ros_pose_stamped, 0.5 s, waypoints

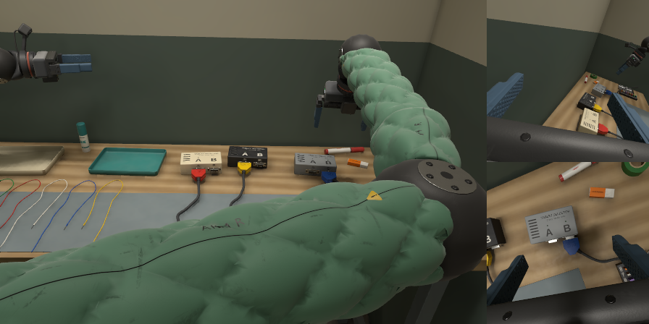R 1060 -263 1036, 34 18 -92, 47 -88 0, 110. L 770 364 1146, 83 -55 -3, -55 -83 4, 110. Camera 218 -527 1399, 72 48 -50, 57 -82 3
right_pose: {position: {x: 1.0605, y: -0.2633, z: 1.0358}, orientation: {x: -0.951, y: -0.239, z: -0.189, w: 0.047}}
right_gripper: {position: 0.1100}
left_pose: {position: {x: 0.7696, y: 0.3642, z: 1.1460}, orientation: {x: 0.692, y: -0.194, z: 0.661, w: 0.213}}
left_gripper: {position: 0.1100}

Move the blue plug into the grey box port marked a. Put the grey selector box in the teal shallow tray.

right_pose: {position: {x: 1.0607, y: -0.2635, z: 1.0359}, orientation: {x: -0.951, y: -0.239, z: -0.189, w: 0.047}}
left_pose: {position: {x: 0.8410, y: 0.2113, z: 1.1532}, orientation: {x: 0.594, y: -0.281, z: 0.639, w: 0.399}}
